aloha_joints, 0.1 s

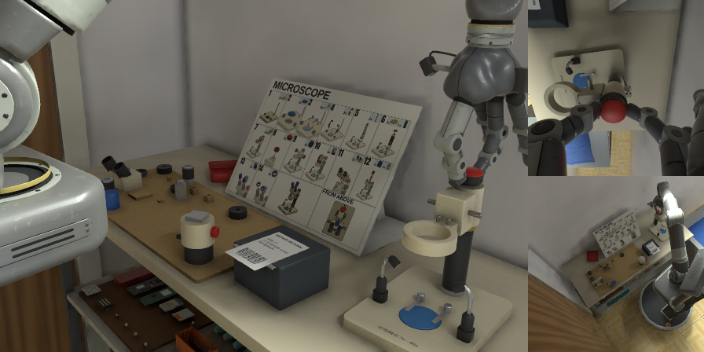R joints 24 39 -16 78 -10 76 -50, 593 -359 225, 1 0 -100, 98 -21 1, 30, tips 0 -31 175, 30 111 168, 0 22 178, -30 109 169. Torso joints 731. Base. Camera -163 -633 473, 70 63 -34, 67 -74 1
[0.415, 0.677, -0.277, 1.360, -0.178, 1.327, -0.880, 0.20, 0.000, -0.031, 0.175, 0.030, 0.111, 0.168, 0.000, 0.022, 0.178, -0.030, 0.109, 0.169, 0.731, 0.000, 0.000, 0.000]

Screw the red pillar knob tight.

[0.353, 0.693, -0.383, 1.354, -0.112, 1.353, -0.478, 0.10, 0.000, -0.002, 0.163, 0.030, 0.103, 0.173, 0.000, -0.022, 0.154, -0.030, 0.104, 0.172, 0.731, 0.000, 0.000, 0.000]
